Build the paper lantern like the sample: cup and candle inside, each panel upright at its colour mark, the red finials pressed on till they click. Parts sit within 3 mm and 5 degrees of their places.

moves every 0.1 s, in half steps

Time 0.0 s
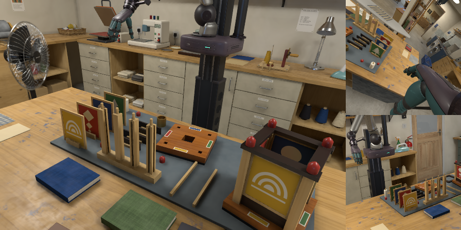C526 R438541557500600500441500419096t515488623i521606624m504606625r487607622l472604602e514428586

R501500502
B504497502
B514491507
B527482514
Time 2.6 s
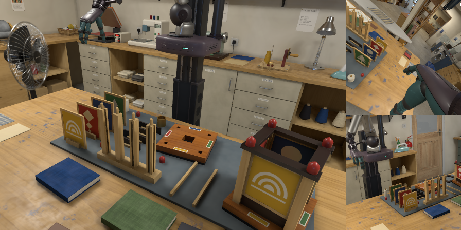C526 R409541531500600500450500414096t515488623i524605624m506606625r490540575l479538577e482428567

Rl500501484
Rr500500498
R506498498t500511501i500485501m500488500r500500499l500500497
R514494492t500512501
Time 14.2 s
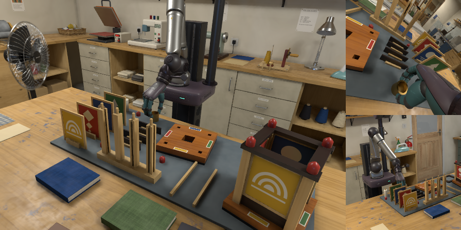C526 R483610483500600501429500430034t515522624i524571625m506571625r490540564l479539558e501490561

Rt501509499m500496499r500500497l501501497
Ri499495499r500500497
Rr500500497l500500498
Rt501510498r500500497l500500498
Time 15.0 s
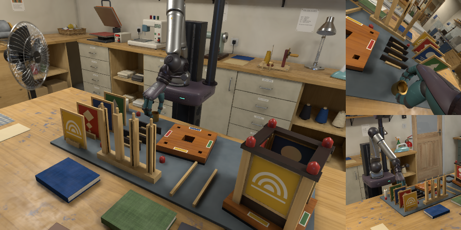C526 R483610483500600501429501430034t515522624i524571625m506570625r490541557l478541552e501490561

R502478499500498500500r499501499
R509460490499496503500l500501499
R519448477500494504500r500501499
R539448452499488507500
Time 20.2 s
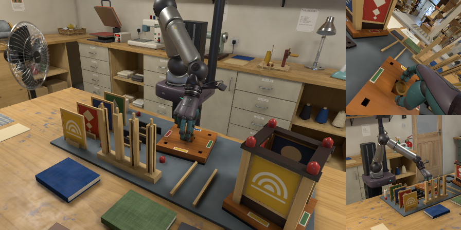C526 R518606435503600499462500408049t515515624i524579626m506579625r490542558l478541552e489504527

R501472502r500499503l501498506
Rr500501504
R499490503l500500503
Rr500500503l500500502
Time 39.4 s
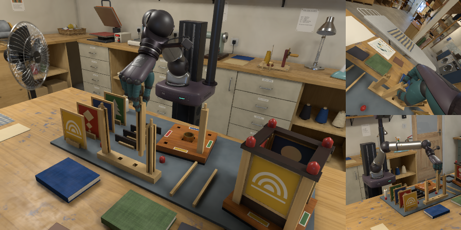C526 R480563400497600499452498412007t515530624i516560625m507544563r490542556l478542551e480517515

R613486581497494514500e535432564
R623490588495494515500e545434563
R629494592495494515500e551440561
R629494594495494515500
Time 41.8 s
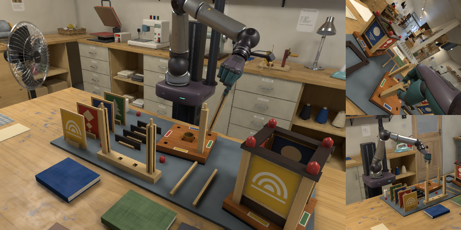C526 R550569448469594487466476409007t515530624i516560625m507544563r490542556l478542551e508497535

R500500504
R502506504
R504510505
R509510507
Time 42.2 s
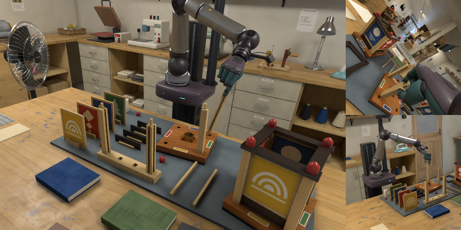C526 R550569448467593484467473410007t515530624i516560625m507544563r490542556l478542551e508497535

R515508509
R517504510
R515502509499500498500
R494496500504500490500
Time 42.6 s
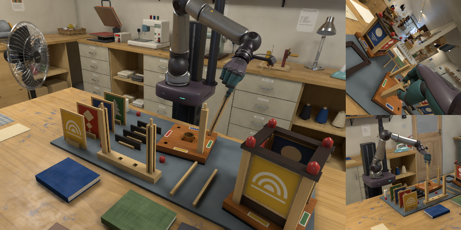C526 R552571449467593484467473410007t515530624i516560625m507544563r490542556l478542551e510498534

R473492492509500479500e469494515
R455488484512500471500
R447488481513500469500
R444492480512500467500
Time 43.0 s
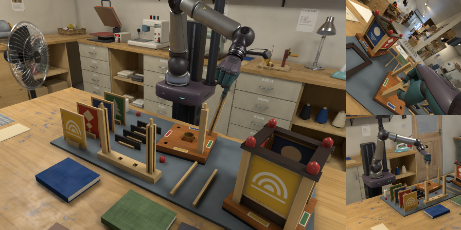C526 R547570447480597490464483408007t515530624i516560625m507544563r490542556l478542551e504496537

R446494479513500469500t503511497i502489496m500501500r500501500
R455500484511500474500
R465506488507500480500
R478512494
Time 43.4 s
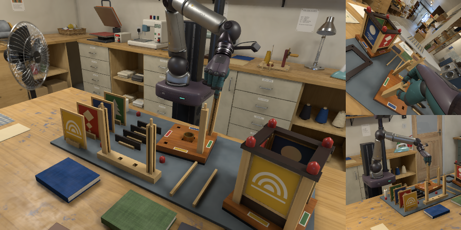C526 R540570444495600496462495408007t516530624i516559625m507545563r490543556l478542551e498495541

R487516499
R494516500
R496514502t500511497
R499510503
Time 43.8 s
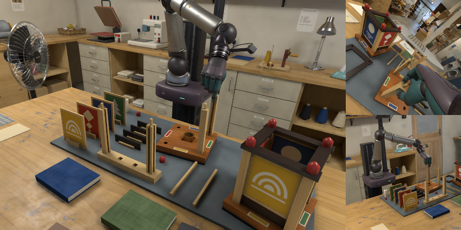C526 R539573444497600497462496408007t516530624i516559625m507545563r490543556l478542551e497496540

R499504503
hold
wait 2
Rt501506499i501495498
Rt501500500i500499500
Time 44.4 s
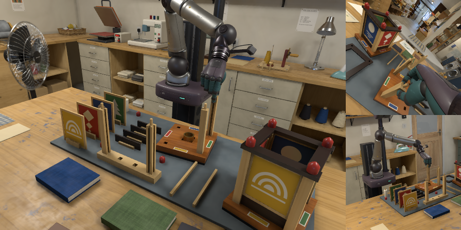C526 R539573444497600497462496408008t516530624i516560625m507545563r490543556l478542551e497496540

R499496503t500498500i500502500
R499494503t500496500i500504500
R499486503t499491500i499511500m500500502r500499502l500499501
R500474504m500498506r500497503l501497503
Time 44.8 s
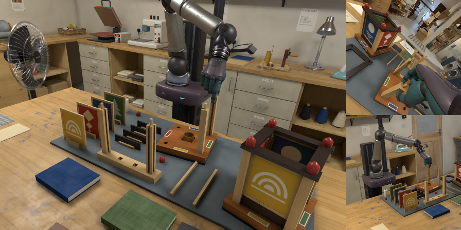C526 R539572444497600497462496408018t515523624i515568625m507545564r490542557l478541551e497496540

R500456504t499497500m500500506r500498506l501498505
R499442503m500500506r500499504
R499444503t500501500m500500505r500500503l500500502
R499454503m500500502r500500502l500500502
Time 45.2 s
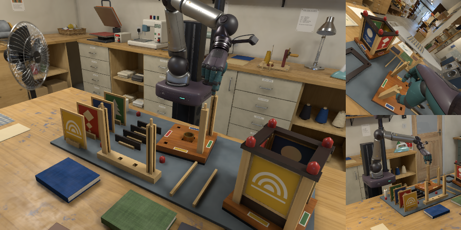C526 R539564444497600497462496408021t515522624i515572626m507544572r490540562l478539556e498495543

Rm500500502r500500502
R499486503r500500502l501500502
Rr500500502l501500502
Rm499500501r500500502
Rl500500501
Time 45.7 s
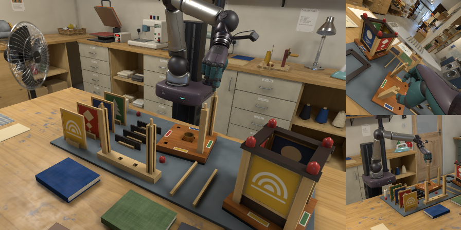C526 R539562444497600497462496408021t515522624i515572626m506544573r490540565l479539559e498494544

Rm500499501l500500501
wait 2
Rt500499500i500501500m500500501
Rt500492502i501510502m499501512
Rt500480502i502521501m498511532
Rt500472499i505525499m498540546
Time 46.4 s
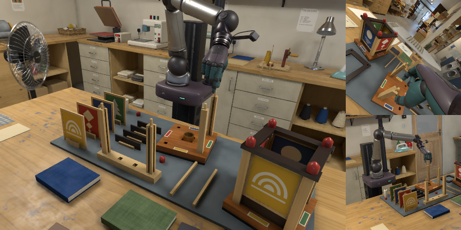C526 R539562444497600497462496408036t515513626i516583627m506544589r490540566l479539560e498494544

Rt501475497i504521497m498561536
Ri506514498m502545516
Rm503526502
hold
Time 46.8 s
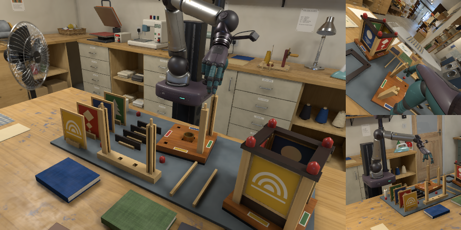C526 R539562444497600497462496408096t515488623i523606624m506602625r490540566l479539560e498494544

Ri501500500
R497498503t499511502i501488501m500489500e494502496
R493500503t499516502i500488501
R484504504500502500500t500514501i500489500m500489500
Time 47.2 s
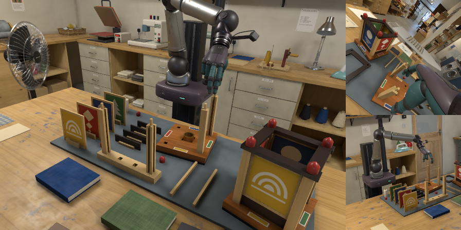C526 R538562444497600497462496408083t515498625i524594626m507596626r490540566l479539560e497494544

R474508504t500509499i500491499m500489499
R462514507500502500500t500508500i500490500m500488500
R447518507502502499500t500512500i500489500m500488500
R434526508502504499500t500511500i500488500m500488500
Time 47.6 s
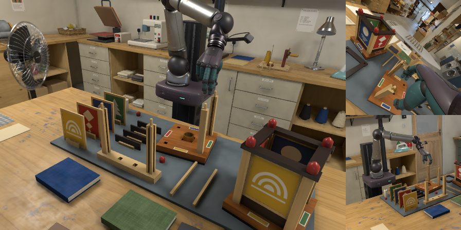C526 R533564444497600497461496408057t515510625i524582626m506583625r490540566l479539560e497494546

R423532508502506499500t500509500i500488500m500488500
R415538509t500509500i500488500m500488500
R411542510499506498500t500510500i500495500m500490500
R411546510501506497500t500510500i500494500m500495500
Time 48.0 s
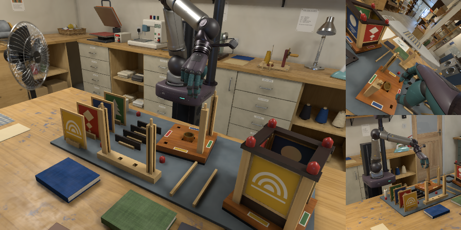C526 R520570445498600498458497409031t515523625i524568626m507568625r490540566l479539560e495493550

R411550510t500505500m500497500e480502510
R411552509502504499500t500502499i500498499m500498499e476504504
R411552510502506499500t501506498i500496499m500496499r500500499l500500499
R413554510t500501500i500499500m500499500r500500501l501500500
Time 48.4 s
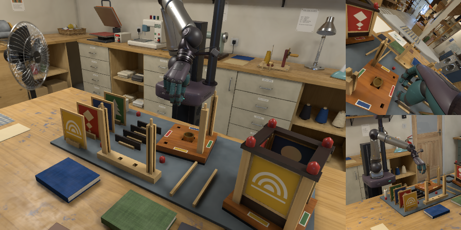C526 R505579446499600499456499410020t515529624i524565625m506564625r490540566l478539559e492493551

R413554510500506500500m500501501
R413554510500506500500r500500501
R413554510m500501500
R416554511501504497500
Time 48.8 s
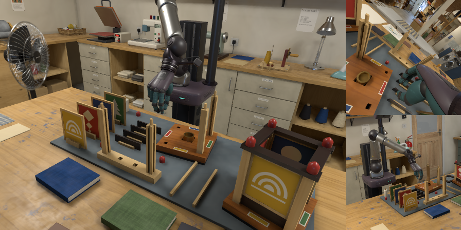C526 R491588447499600500453499412021t515529625i524564625m506565626r490540566l479539560e488494550

R419556509501504497500
R434560508502504499500
R448564506500504500500e471518471
R468564507
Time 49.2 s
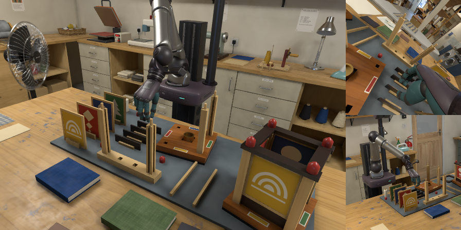C526 R479598448500600501451501413021t515529625i524564625m506565625r490540566l479539560e483497547

R483562505
R493556503
R497550503
R499538503
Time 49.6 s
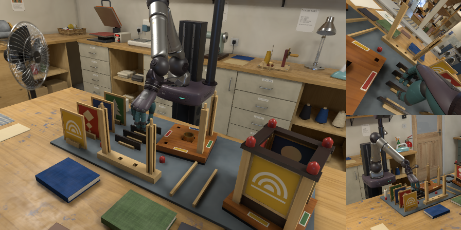C526 R477608448500600500450500413021t515529625i524564625m506565625r490540566l479539560e481499541

R499528503
R499516503
hold
hold
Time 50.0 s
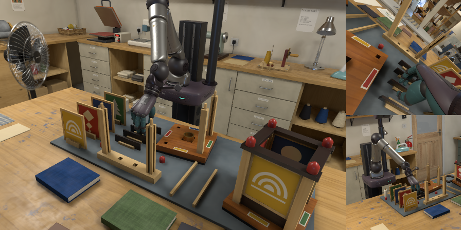C526 R477612448500600500450500413021t515529625i524564625m506565625r490540566l479539560e481500539

hold
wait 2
Rt500506500i500495500m500495500
hold
Rt500506500i500495500m500495500
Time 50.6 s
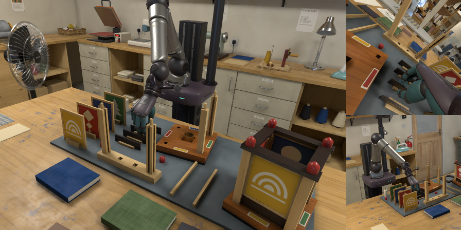C526 R477612448500600500450500413011t515534625i524560625m506560625r490540566l479539560e481500539

Rt500506500i500495500m500495500
Rt500505500i500495500m500495500
Rt500505500i500494500m500495500
Rt500501500m500495500
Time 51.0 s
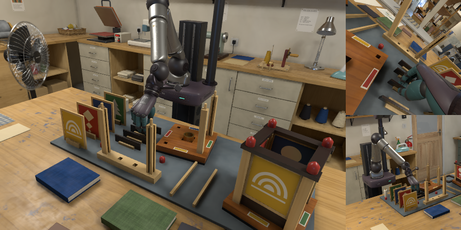C526 R477612448500600500450500413003t515537625i524555626m507555626r490540566l479539560e481500539

Rt501512496i499495498m499495498r500500499
Rt504532484i496486493m499487492r500500497l500500498
Rt507547469i494478487m498479485l500500497
Rt508548465i494474485m497476483r500500497
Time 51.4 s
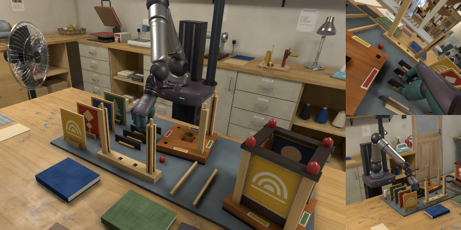C526 R477612448500600500450500413000t515541624i524555625m507555625r490540564l479539557e481500539

Rt508548466i494473485r500500497l501500497
Rt508547466m497475483r500500497
Rr500500497l501501498
Rr500500497l500500498
hold
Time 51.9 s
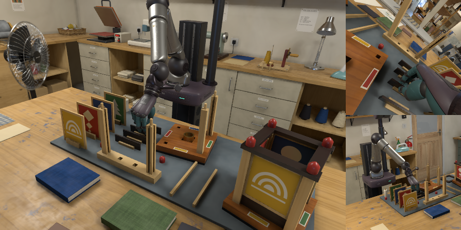C526 R477612448500600500450500413000t515541624i524555625m507555625r490540560l479540554e481500539

R501496502r500501497l500500498
R501486502
R501472502
R507448501498494501500r499501499l500501499
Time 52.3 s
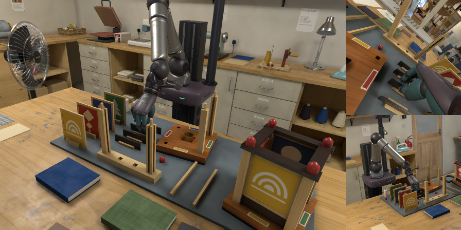C526 R477610448500600500450500413000t515541624i524555625m507555625r490541557l479540552e481500540

R515432500498488501500
R529426497494476502500
R541430494493464505500t508547467r500502499l500501499
R552436490491454504500e489492541
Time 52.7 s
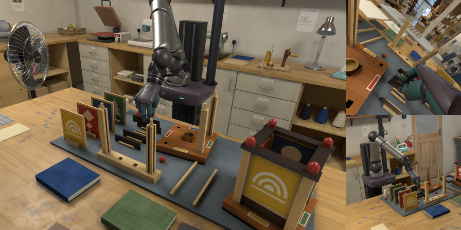C526 R482598447498600497464497407000t515541624i524555625m507555625r490542556l478541551e483497547

R558440489489450505500e477498538
R558442489488448503500e464504534
R558442489488448503500e452510530
R558442489487446501500
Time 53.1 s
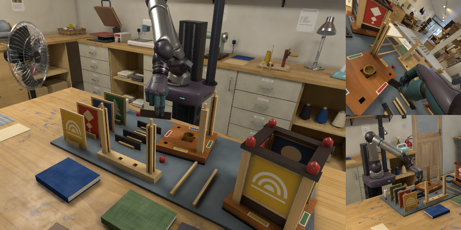C526 R491590445498600492488491401000t515541624i524555625m507555625r490543556l478541551e478497553

R559442486487446501500
R558440489487446499500
R558440489488448498500
R558440489488448496500
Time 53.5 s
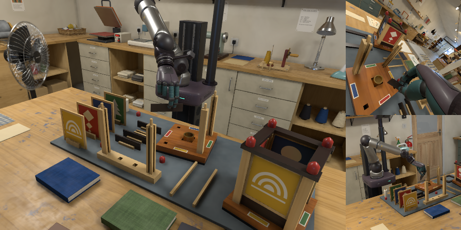C526 R502579442502599484522484404000t515541624i524555625m507555625r490543556l478541551e465503555

R557440487488448496500
R556442488487446495500
R556442488487446495500
R556442488489446494500
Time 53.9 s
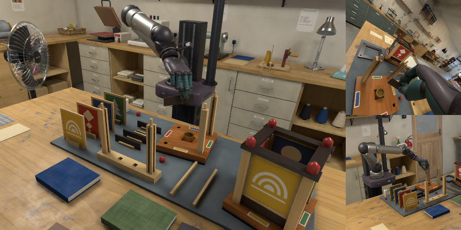C526 R512570439510597479549477416000t515541624i524555625m507555625r490543556l478541551e450516550

R557442487489448494500
R557442487491448493500e460592423
R559444486491448493500
R559452486492446490500
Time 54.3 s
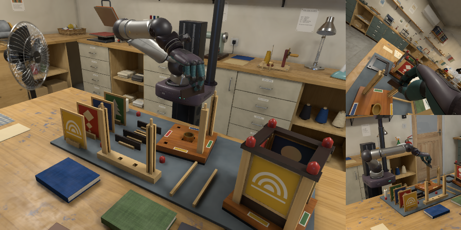C526 R522560437520596478571470436000t515541624i524555625m507555625r490543556l478541551e442530539

R559464486492446490500
R554482489494450490500
R547498489494456492500
R536508492495468493500
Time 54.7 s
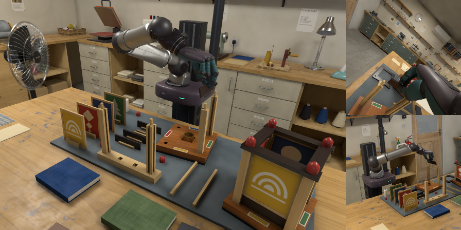C526 R531558434531593482584464459000t515541624i524555625m507555625r490543556l478541551e443542525

R524508495496478495500
R513504499
hold
hold
